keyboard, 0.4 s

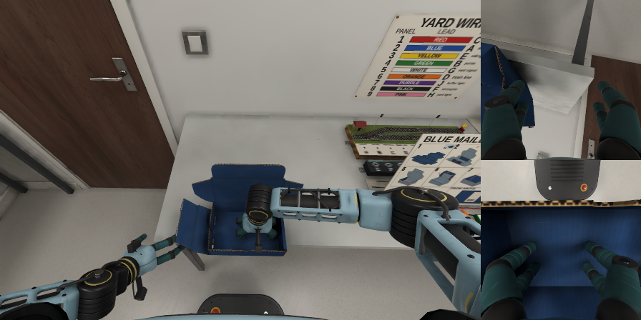R 50 688 223, 0 100 0, -100 0 1, 67, tips 19 -42 131, 19 42 131, -19 41 131, -19 -41 131. L -231 644 177, 20 74 64, -97 25 2, 107, tips 18 62 132, 19 -61 132, -19 -60 132, -19 61 132. Base. Head 1 53. Camera 1505, 0 80 60, 100 0 0

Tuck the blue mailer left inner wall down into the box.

L> d30 r14 w23 k14 e5 l6 x38 thumb 0 -14 1 index 0 19 1 middle 0 19 1 ring 0 -19 1
